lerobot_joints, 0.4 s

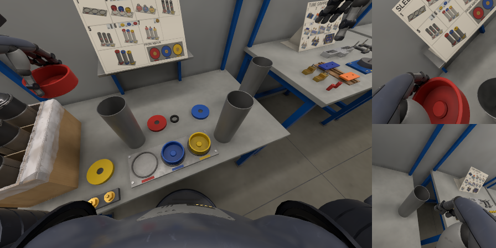R joints 124 63 -81 99 83 -102 46, 499 -359 1234, 0 0 -100, 97 -26 0, 96, tips 15 -12 123, 21 106 124, 4 106 125, -13 107 122, -28 104 102. L joints 88 85 -54 118 81 -91 38, 447 408 1118, 0 0 -100, -99 -14 0, 96, tips 15 14 121, 21 -113 119, 4 -111 124, -12 -107 122, -28 -103 103. Torso joints 645. Base. Head 0 55. Camera 122 1 1345, 57 0 -82, 0 -100 0
{"right_j1.pos": 124.3, "right_j2.pos": 63.1, "right_j3.pos": -80.9, "right_j4.pos": 98.7, "right_j5.pos": 82.8, "right_j6.pos": -102.5, "right_j7.pos": 46.2, "right_grip.pos": 100, "right_thumb_x.pos": 15.0, "right_thumb_y.pos": -12.1, "right_thumb_z.pos": 123.1, "right_index_x.pos": 21.1, "right_index_y.pos": 105.7, "right_index_z.pos": 124.2, "right_middle_x.pos": 4.0, "right_middle_y.pos": 106.3, "right_middle_z.pos": 125.3, "right_ring_x.pos": -12.5, "right_ring_y.pos": 106.7, "right_ring_z.pos": 121.6, "right_little_x.pos": -28.1, "right_little_y.pos": 104.4, "right_little_z.pos": 102.2, "left_j1.pos": 87.6, "left_j2.pos": 84.7, "left_j3.pos": -53.9, "left_j4.pos": 117.5, "left_j5.pos": 81.3, "left_j6.pos": -91.4, "left_j7.pos": 37.9, "left_grip.pos": 100, "left_thumb_x.pos": 15.3, "left_thumb_y.pos": 14.1, "left_thumb_z.pos": 121.3, "left_index_x.pos": 21.2, "left_index_y.pos": -113.1, "left_index_z.pos": 119.2, "left_middle_x.pos": 4.1, "left_middle_y.pos": -110.6, "left_middle_z.pos": 124.1, "left_ring_x.pos": -12.2, "left_ring_y.pos": -106.6, "left_ring_z.pos": 121.5, "left_little_x.pos": -27.7, "left_little_y.pos": -103.5, "left_little_z.pos": 102.7, "t1.pos": 644.6, "forward.pos": 0.0, "left.pos": 0.0, "turn_left.pos": 0.0, "pan.pos": -0.1, "tilt.pos": 55.0}

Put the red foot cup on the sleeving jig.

{"right_j1.pos": 124.3, "right_j2.pos": 63.0, "right_j3.pos": -80.9, "right_j4.pos": 98.7, "right_j5.pos": 82.7, "right_j6.pos": -102.5, "right_j7.pos": 46.2, "right_grip.pos": 100, "right_thumb_x.pos": 14.9, "right_thumb_y.pos": -12.0, "right_thumb_z.pos": 123.1, "right_index_x.pos": 21.1, "right_index_y.pos": 105.6, "right_index_z.pos": 124.2, "right_middle_x.pos": 3.9, "right_middle_y.pos": 106.3, "right_middle_z.pos": 125.3, "right_ring_x.pos": -12.6, "right_ring_y.pos": 106.7, "right_ring_z.pos": 121.6, "right_little_x.pos": -28.2, "right_little_y.pos": 104.3, "right_little_z.pos": 102.2, "left_j1.pos": 86.1, "left_j2.pos": 106.1, "left_j3.pos": -62.8, "left_j4.pos": 121.4, "left_j5.pos": 93.7, "left_j6.pos": -73.5, "left_j7.pos": 15.3, "left_grip.pos": 100, "left_thumb_x.pos": 13.5, "left_thumb_y.pos": 6.9, "left_thumb_z.pos": 123.0, "left_index_x.pos": 20.5, "left_index_y.pos": -106.4, "left_index_z.pos": 121.6, "left_middle_x.pos": 4.5, "left_middle_y.pos": -99.5, "left_middle_z.pos": 125.4, "left_ring_x.pos": -12.0, "left_ring_y.pos": -104.8, "left_ring_z.pos": 122.0, "left_little_x.pos": -28.0, "left_little_y.pos": -104.7, "left_little_z.pos": 101.6, "t1.pos": 644.4, "forward.pos": 0.0, "left.pos": 0.0, "turn_left.pos": 0.0, "pan.pos": 0.0, "tilt.pos": 55.0}
